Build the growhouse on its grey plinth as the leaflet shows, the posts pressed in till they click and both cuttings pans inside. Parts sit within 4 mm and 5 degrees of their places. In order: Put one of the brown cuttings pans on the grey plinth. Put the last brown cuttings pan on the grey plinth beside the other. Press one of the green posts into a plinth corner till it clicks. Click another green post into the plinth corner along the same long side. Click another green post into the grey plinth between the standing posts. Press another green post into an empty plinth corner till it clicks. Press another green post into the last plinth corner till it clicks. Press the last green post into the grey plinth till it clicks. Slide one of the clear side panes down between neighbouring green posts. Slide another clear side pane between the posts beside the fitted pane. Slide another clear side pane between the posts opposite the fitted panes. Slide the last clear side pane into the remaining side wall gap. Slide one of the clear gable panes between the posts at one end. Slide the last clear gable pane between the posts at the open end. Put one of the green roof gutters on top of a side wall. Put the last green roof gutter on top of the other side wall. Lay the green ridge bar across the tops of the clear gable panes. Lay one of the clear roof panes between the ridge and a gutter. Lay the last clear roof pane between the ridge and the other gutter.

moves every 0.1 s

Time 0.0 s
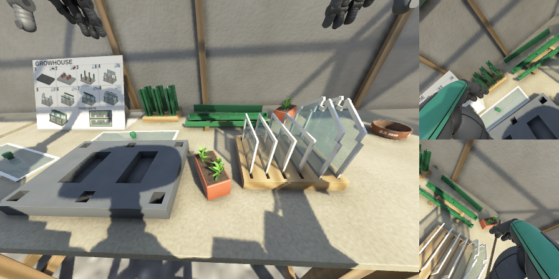C533 R549491313499600500512500599096t515488623i521606624m504606625r487607622l472604602e598495245 L444489322500600500488500401096t515512623i521394624m504394625r487393622l472396602e392500260 E507509

hold
R500497499 L500497499
R500491498e499496501 L500491497e502498505
R499484496501500500500e499490501 L500484496501500500500e503494506
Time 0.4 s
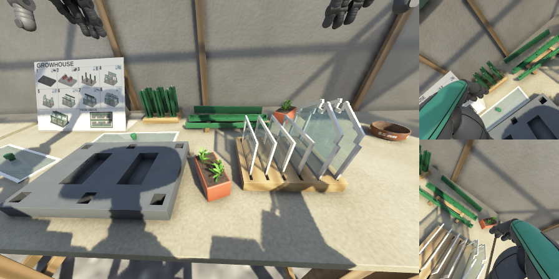C532 R549491313499600500512500599096t515488623i521606624m504606625r487607622l472604602e598496246 L444489323500600500488500401096t515512623i521394624m504394625r487393622l472396602e393502262 E507509

R499478496e499482497 L500478496e503487503
R500475496e497478496 L499475497501500500500e504482502
R500471498e495475496 L499472498e507479502
R500474500500500500500e495476496 L500474500e507479501
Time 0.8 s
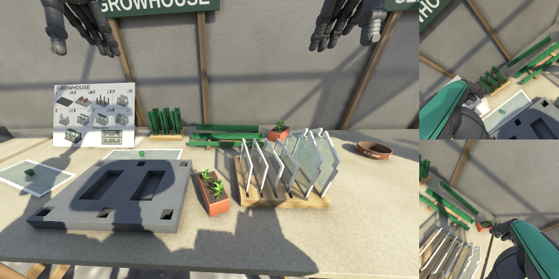C528 R550494319499600501512499599096t515488623i521606624m504606625r487607622l472604602e597501252 L444492329500600502488502401096t515512623i521394624m504394625r487393622l472396602e396509271 E507509

R500478501e497478496 L500478501e505480499
R500479501e498478495 L500478500e504479498
R500478500e498476494 L500477500e503478496
R500478499e498476493 L500478500e503478496
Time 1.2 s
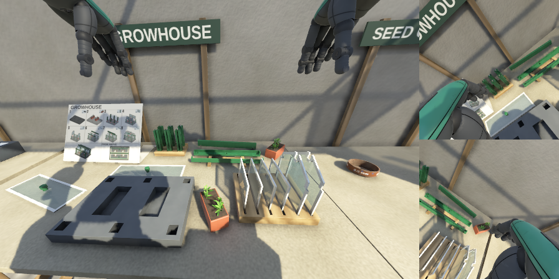C524 R551498326499600501512499599096t515488623i521606624m504606625r487607622l472604602e596505257 L445496336500600502488502401096t515512623i521394624m504394625r487393622l472396602e399513277 E507509

R500479500e497477494 L501480500e503480497
R500481501e498479495 L500481501e503481497
R500480501e497478495 L500480501e504480497
R500481501e497479495 L500481500e504481497
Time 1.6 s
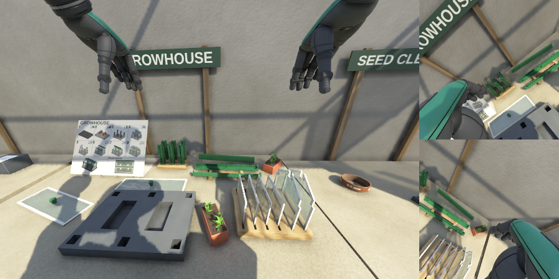C521 R551502333499600501512499599096t515488623i521606624m504606625r487607622l472604602e596507261 L446500343500600501488501401096t515512623i521394624m504394625r487393622l472396602e401517282 E507509

R500483500e498482496 L500483500e504484498
R500482501e498481496 L500482501e505483498
R500480501e497479496 L500481501e505481498
R500481501e497479496 L500481501e506482499
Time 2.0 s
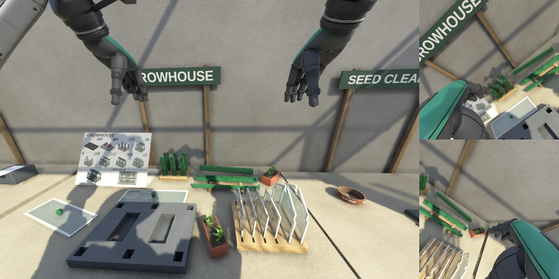C518 R552505338499600501512499599096t515488623i521606624m504606625r487607622l472604602e595510264 L447503348500600501488501401096t515512623i521394624m504394625r487393622l472396602e403520286 E507509

R500482501e497480496 L500482501e506483499
R500484501e497482497 L500484501499500500500e507485500
R500488502499500500500e498485498 L501488502e506489501
R500492502e500488498 L501493502e504493501
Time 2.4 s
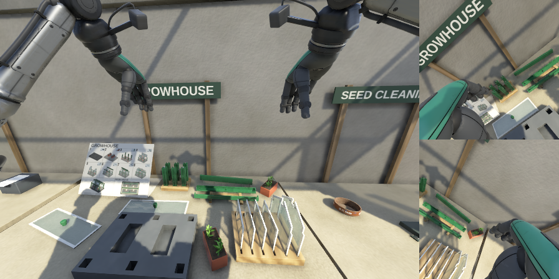C516 R553509344499600500512500599096t515488623i521606624m504606625r487607622l472604602e594512268 L448507354500600500487500401096t515512623i521394624m504394625r487393622l472396602e407524291 E507509

R500498501 Le504499503
R501502500 L500501501
hold
hold
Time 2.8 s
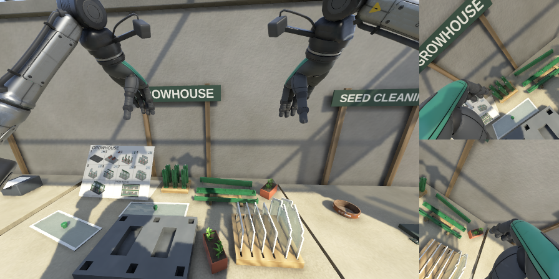C516 R553510344499600500512500599096t515488623i521606624m504606625r487607622l472604602e594512268 L448508355500600500487500401096t515512623i521394624m504394625r487393622l472396602e407525292 E507509

hold
E500504
E500524
E500554
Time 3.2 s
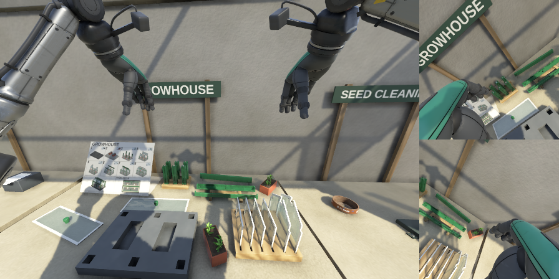C519 R553509344500600500512500599096t515488623i521606624m504606625r487607622l472604602e594511268 L448507355500600501487501401096t515512623i521394624m504394625r487393622l472396602e408524292 E507511

E500583
E500596
E500588
E500559
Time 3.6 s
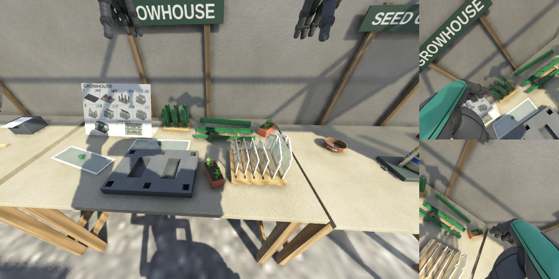C540 R553501346500600500513500599096t515488623i521606624m504606625r487607622l472604602e595503270 L449499357500600500487501401096t515512623i521394624m504394625r487393622l472396602e408516295 E507533

hold
R500499500 L500499499
hold
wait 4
R499500500500500501500
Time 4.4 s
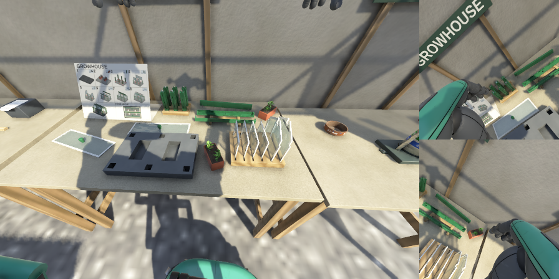C544 R554499347500600500513500599096t515488623i521606624m504606625r487607622l472604602e595502271 L449497358500600501487501401096t515512623i521394624m504394625r487393622l472396602e408515296 E507537

R496501500500499502500
R492503500500498504500e502500499
R488505501499497507500e503501498
R484506501499496511500e504503499
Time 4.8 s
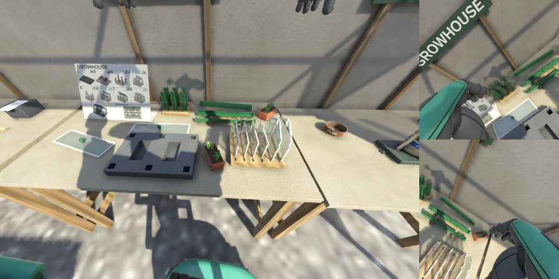C544 R550501348494600499510501599096t515488623i521606624m504606625r487607622l472604602e595502271 L449498358500600501487501401096t515512623i521394624m504394625r487393622l472396602e408515296 E507537

R479508501499495514500e505505499
R475508500498495517500e506506498
R472508499497495520500e506506498
R469506497496495523500e507505497
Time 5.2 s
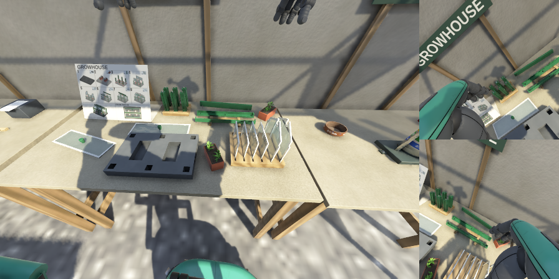C544 R539505348470595495502505600096t515488623i521606624m504606625r487607622l472604602e597505270 L449498358500600501487501401096t515512623i521394624m504394625r487393622l472396602e408515296 E507537

R466503495494495526500e507506497
R465499493492497530500e508508497
R466495493490499533500e509509496
R468490493488500536500e510510495
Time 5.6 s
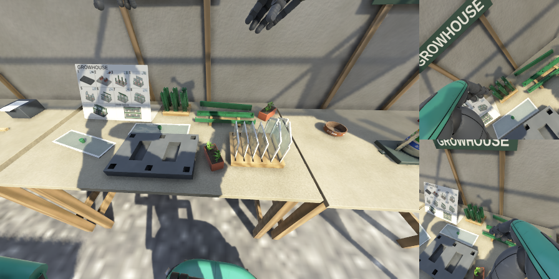C544 R523504346434574484493515599096t515488623i521606624m504606625r487607622l472604602e600508269 L449498358500600501487501401096t515512623i521394624m504394625r487393622l472396602e408515296 E507537

R473484495485502539500e510512496
R480478499482505542500e510512496
R489473504479507544500e511511493
R499471510475510545500e511510492
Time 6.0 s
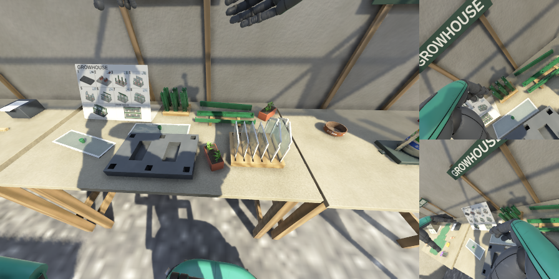C544 R513494345404519478485532594096t515488623i521606624m504606625r487607622l472604602e605512267 L449498358500600501487501401096t515512623i521394624m504394625r487393622l472396602e408515296 E507537

R510467517471512546500e510511493
R522461523469513548500e510509491
R533456526467513550500e508505492
R544452527464513552500e507500491
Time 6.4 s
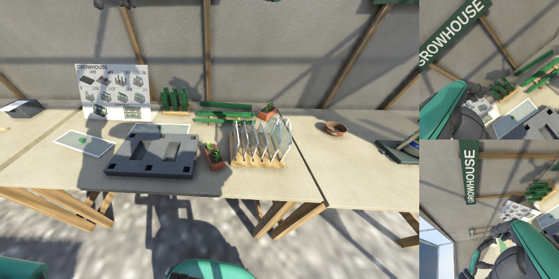C544 R521475355416446504469555578096t515488623i521606624m504606625r487607622l472604602e608516263 L449498358500600501487501401096t515512623i521394624m504394625r487393622l472396602e408515296 E507537

R552455526462510554500e506498491
R556463525462508555500
R558475523462506555500
R557490520462504554500
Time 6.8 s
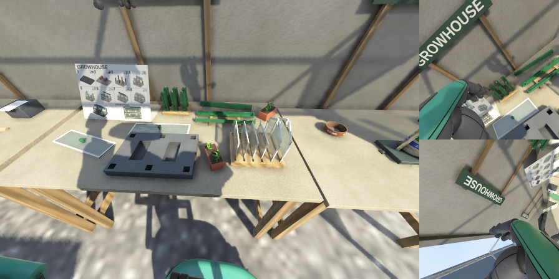C544 R547458367479417552432551553096t515488623i521606624m504606625r487607622l472604602e611514260 L449498358500600501487501401096t515512623i521394624m504394625r487393622l472396602e408515296 E507537

R553503516463503554500
R549512512463503555500
R543520506463503555500
R539527499463503555500
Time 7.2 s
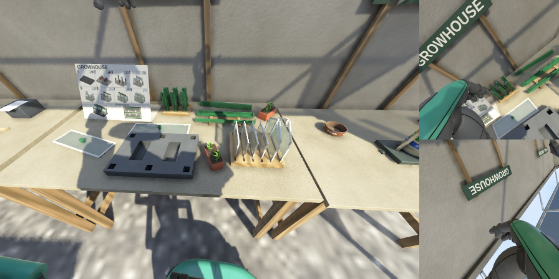C544 R571464374534464587408507539096t515488623i521606624m504606625r487607622l472604602e613513256 L449498358500600501487501401096t515512623i521394624m504394625r487393622l472396602e408515296 E507537

R537538493463505554500
R538550488463509551500e507502489
R540562484462512546500e509505485
R540568479463514540500e510509484
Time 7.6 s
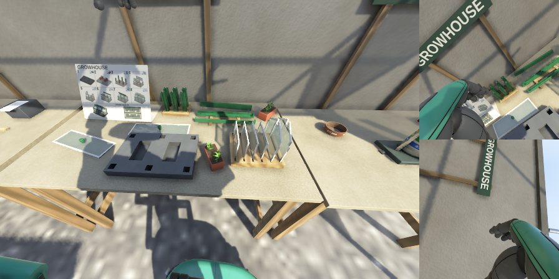C544 R588488369542543580426466558096t515488623i521606624m504606625r487607622l472604602e616514251 L449498358500600501487501401096t515512623i521394624m504394625r487393622l472396602e408515296 E507537

R537569473465515534500e510511484
R532565469467515529500e509510484
R527558467470514524500e508510485
R521549466473513521500e506508488
